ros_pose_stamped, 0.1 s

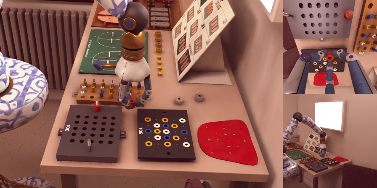R 502 -80 101, 1 0 -100, 51 86 1, 14, tips 0 -16 146, 13 7 147, -14 7 146. Base. Camera 513 -882 702, 1 81 -58, 100 1 4
pose: {position: {x: 0.5021, y: -0.0802, z: 0.1011}, orientation: {x: 0.265, y: 0.964, z: 0.004, w: 0.004}}
gripper: {position: 0.0141}
thumb: {thumb_x: 0.0000, thumb_y: -0.0155, thumb_z: 0.1458}
index: {index_x: 0.0127, index_y: 0.0067, index_z: 0.1466}
middle: {middle_x: -0.0135, middle_y: 0.0072, middle_z: 0.1464}
base: {forward: 0.0000, left: 0.0000, turn_left: 0.000}

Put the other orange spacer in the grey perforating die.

pose: {position: {x: 0.4686, y: -0.1187, z: 0.1039}, orientation: {x: 0.265, y: 0.964, z: 0.001, w: 0.001}}
gripper: {position: 0.0000}
thumb: {thumb_x: 0.0000, thumb_y: -0.0090, thumb_z: 0.1428}
index: {index_x: 0.0014, index_y: 0.0004, index_z: 0.1399}
middle: {middle_x: -0.0025, middle_y: 0.0014, middle_z: 0.1408}
base: {forward: -0.0001, left: 0.0000, turn_left: 0.000}
